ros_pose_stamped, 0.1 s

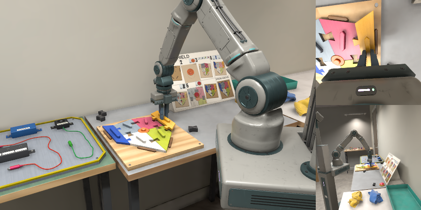R 391 -346 53, 1 0 -100, -81 -59 0, 12. Base. Camera 238 807 569, 14 -92 -37, -99 -15 -1
pose: {position: {x: 0.3913, y: -0.3463, z: 0.0534}, orientation: {x: -0.892, y: 0.453, z: -0.003, w: 0.000}}
gripper: {position: 0.0119}
base: {forward: 0.0000, left: 0.0000, turn_left: 0.000}

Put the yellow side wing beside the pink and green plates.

pose: {position: {x: 0.3913, y: -0.3464, z: 0.0503}, orientation: {x: -0.892, y: 0.453, z: -0.003, w: 0.000}}
gripper: {position: 0.0000}
base: {forward: -0.0003, left: 0.0000, turn_left: 0.000}
